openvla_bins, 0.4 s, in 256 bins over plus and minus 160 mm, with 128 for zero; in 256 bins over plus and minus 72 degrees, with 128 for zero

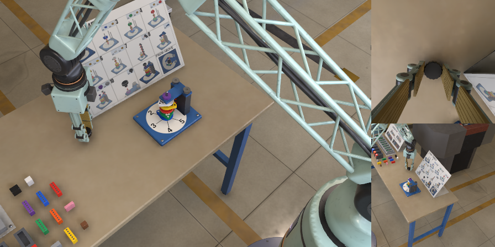R -330 21 1238, -5 59 80, 9 -80 59, 40. Camera 1860, 5 -59 -80

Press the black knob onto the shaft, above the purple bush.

142 112 111 128 128 128 44
